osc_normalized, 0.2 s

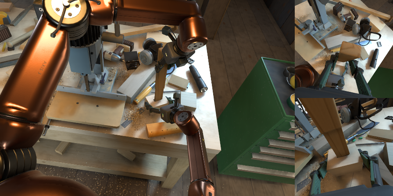R 677 351 3, 21 82 -53, 97 -25 0, 99. L 672 356 243, 15 43 -89, 97 -24 5, 41. Camera 167 -52 801, 47 43 -77, 77 -63 12

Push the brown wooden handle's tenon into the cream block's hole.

[0.000, 0.000, 0.000, 0.000, 0.000, 0.000, -0.28, -0.017, 0.034, -0.010, 0.000, 0.000, 0.000, 0.57]
